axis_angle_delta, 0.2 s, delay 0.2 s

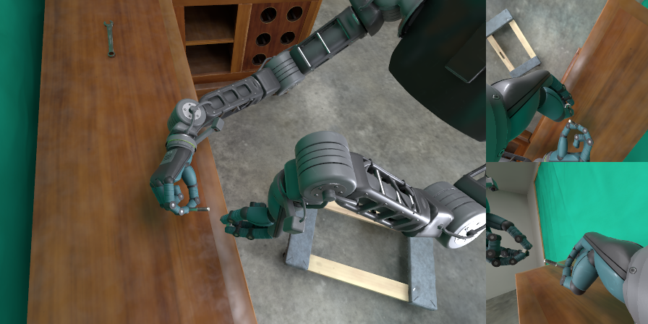R 727 -124 1055, 22 85 -48, 81 11 58, 0, tips 18 35 106, 20 50 107, 6 45 63, -10 43 56. L 680 -49 1107, 58 -59 -57, 32 -47 82, 5, tips 15 -36 124, 24 -54 125, 6 -57 125, -10 -42 57. Base. Camera 827 66 1629, -40 -33 -85, -78 62 13

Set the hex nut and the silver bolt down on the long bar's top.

right position: -1.7 -6.2 -0.1; rotation: -0.85 -0.11 0.52 11.4; thumb: 0.3 1.9 -1.0; index: 0.5 -2.0 -2.0; middle: 0.0 0.0 0.0; ring: 0.0 0.0 0.0
left position: -0.1 -0.1 0.0; rotation: 0.58 -0.59 -0.57 46.8; gripper: 0.0; thumb: 0.1 -0.8 -0.3; index: -0.2 0.4 -0.2; middle: 0.0 0.5 -0.2; ring: 0.0 -0.1 -0.1
base: 0.0 0.0 0.0
